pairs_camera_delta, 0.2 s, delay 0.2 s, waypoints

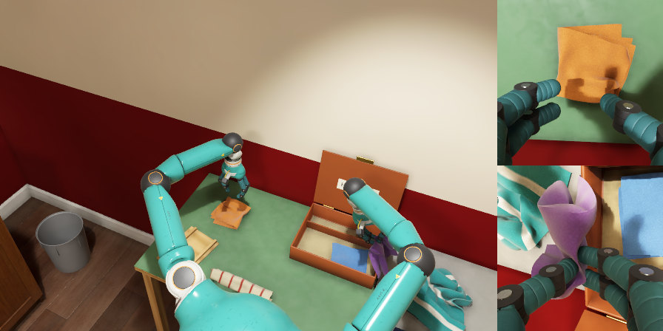R 427 247 1497, 42 75 52, -82 7 57, 0, tips 0 -10 145, 12 5 147, -12 6 146. L -55 97 1681, 0 74 67, -90 -29 32, 34, tips 0 26 145, 12 -25 146, -12 -25 146. Base. Camera 1336, 0 -75 -66

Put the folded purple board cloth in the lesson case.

R: position x=-25 y=+8 z=+21 rotation rx=-5.3 ry=+7.3 rz=-7.5 thumb thumb_x=+0 thumb_y=+18 thumb_z=-9 index index_x=+0 index_y=-13 index_z=-6 middle middle_x=+0 middle_y=-13 middle_z=-6 | L: position x=+0 y=+0 z=+0 rotation rx=+0.0 ry=+0.1 rz=+0.1 grip=-1 thumb thumb_x=+0 thumb_y=+0 thumb_z=+0 index index_x=+0 index_y=-1 index_z=+0 middle middle_x=+0 middle_y=+0 middle_z=+1 | base forward=+0 left=+0 turn_left=+0.0
